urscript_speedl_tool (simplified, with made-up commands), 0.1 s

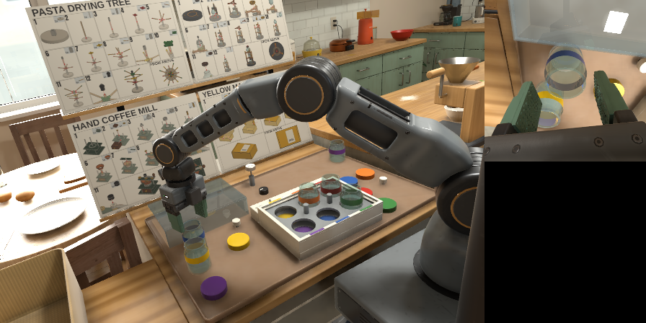R -192 455 720, 0 100 -1, 67 1 74, 64. Base. Camera 552, -5 41 91, 99 13 0

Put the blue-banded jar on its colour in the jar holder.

speedl(in_tool([-0.005, 0.007, 0.062, 0.00, 0.00, 0.00]), a=5)
rq_move(80)
set_base([0.000, 0.000, 0.00])
